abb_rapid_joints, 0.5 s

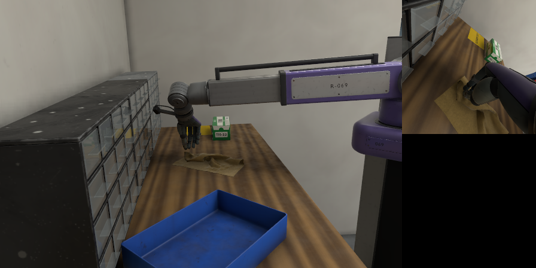R joints 58 86 195 -34 -88 94, 329 -635 63, 4 2 -100, -86 -50 -5, 0, tips 15 44 122, 21 54 121, 5 50 123, -13 52 119, -27 53 107. Torso joints 673. Camera 1093 163 423, -70 -66 -28, -68 73 -3
MoveAbsJ [57.8,86.3,194.5,-34.2,-88.0,93.6], vmax, fine, tool0;
g_MoveTo 0.0;
Set_thumb [15.2,44.0,122.1];
Set_index [21.3,53.7,120.8];
Set_middle [4.7,50.3,122.5];
Set_ring [-12.6,51.7,119.5];
Set_little [-27.4,53.5,106.7];
Set_torso [672.9];

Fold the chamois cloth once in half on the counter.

MoveAbsJ [57.3,85.2,191.3,-35.5,-87.8,95.4], vmax, fine, tool0;
g_MoveTo 4.5;
Set_thumb [14.6,34.3,121.6];
Set_index [22.1,61.6,122.3];
Set_middle [3.8,59.8,123.5];
Set_ring [-12.6,60.8,120.0];
Set_little [-28.4,63.5,107.7];
